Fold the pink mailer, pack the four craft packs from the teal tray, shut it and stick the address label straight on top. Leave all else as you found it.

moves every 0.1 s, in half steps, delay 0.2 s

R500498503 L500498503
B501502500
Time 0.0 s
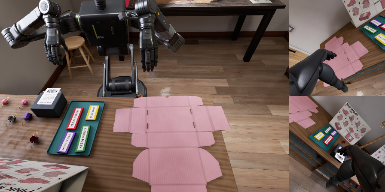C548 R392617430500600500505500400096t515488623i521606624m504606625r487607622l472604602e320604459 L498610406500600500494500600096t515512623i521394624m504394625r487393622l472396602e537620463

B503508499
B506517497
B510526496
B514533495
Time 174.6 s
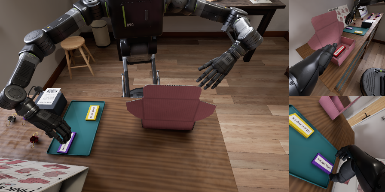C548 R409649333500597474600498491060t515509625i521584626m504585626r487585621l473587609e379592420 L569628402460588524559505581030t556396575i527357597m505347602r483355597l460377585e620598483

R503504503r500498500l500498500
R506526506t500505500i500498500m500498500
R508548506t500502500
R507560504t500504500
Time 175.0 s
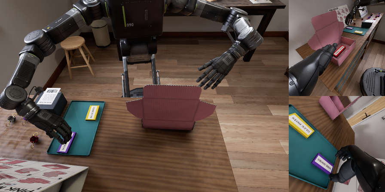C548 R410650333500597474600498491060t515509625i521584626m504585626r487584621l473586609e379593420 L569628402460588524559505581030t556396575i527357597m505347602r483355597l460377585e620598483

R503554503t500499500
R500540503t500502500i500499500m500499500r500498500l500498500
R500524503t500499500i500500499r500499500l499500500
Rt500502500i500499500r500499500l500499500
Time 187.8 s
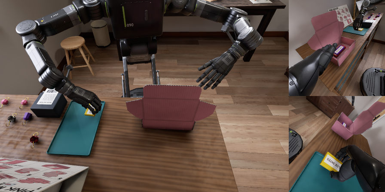C548 R433653374502600500599498488044t515517625i521576625m504576626r488574621l472573610e364587435 L569628401460588524559504581030t556396575i527357597m505347602r483355597l460377585e620598483

R588468499501552499500
R600476498501552499500e545510446
R610482496499552499500
R617484498499552499500
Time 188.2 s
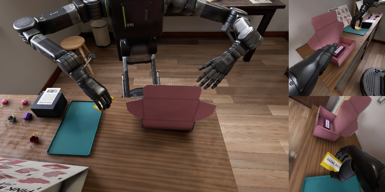C548 R451642373501600499584498445044t515517625i521576625m504576626r488574621l472573610e367583430 L569628402460588524559505581030t556396575i527357597m505347602r483355597l460377585e620598483

R617486498499554499500
R616490499499560499500
R613492502500564500500e640514426
R615494501500562500500e655510437
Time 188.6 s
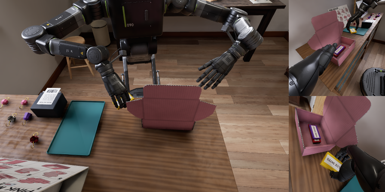C548 R475639373501600498558498418044t515517625i521576625m504577626r488574621l472573610e384587415 L569628402460589524559504581030t556396575i527357597m505347602r483355597l460377585e620598483

R613498497499554501500e656510455
R613502491500544500500e656510472
R615504487500536500500e650506489
R612504484500532500500e644506503
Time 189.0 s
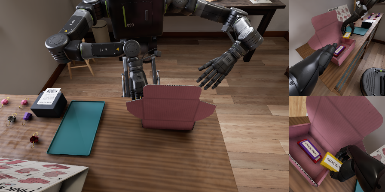C548 R499638372500600498518498402044t515517625i521576625m504577626r488574621l472573610e415590402 L569628401460588524559504581030t556396575i527357597m505347602r483355597l460377585e620598483

R591502488497524500500e619502511
R545500495
R507498499t500522495m500493498r500499501
hold
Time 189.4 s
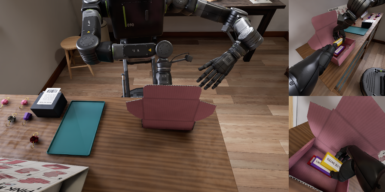C548 R521639369500600498497498400044t515517625i521576625m504577626r488574621l472573610e444591402 L569628402460588524559504581030t556396575i527357597m505347602r483355597l460377585e620598483

hold
Rr500497500
hold
R499510501
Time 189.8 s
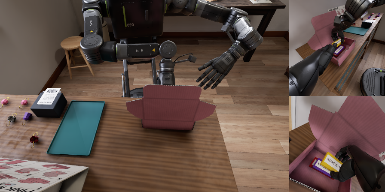C548 R524639369500600497494497400044t515517624i521576625m504577626r488575622l472573610e446591402 L569628402460589524559504581030t556396575i527357597m505347602r483355597l460377585e620598483

R497536500
R497558500
R497566500
R497556500
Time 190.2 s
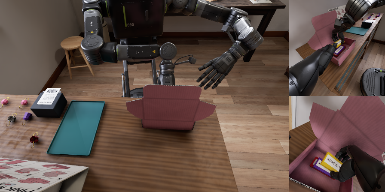C548 R524643369500600497494497400044t515517624i521576625m504577626r488574622l472573610e446593402 L569628402460588524559505581030t556396575i527357597m505347602r483355597l460377585e620598483

R497538500e504514504
R499520501t501512498i500493499m500496499r500498500
Rt500501500i500499500m500499500r500499500
Rt500499500i500501500m500501500r500501500l500501500
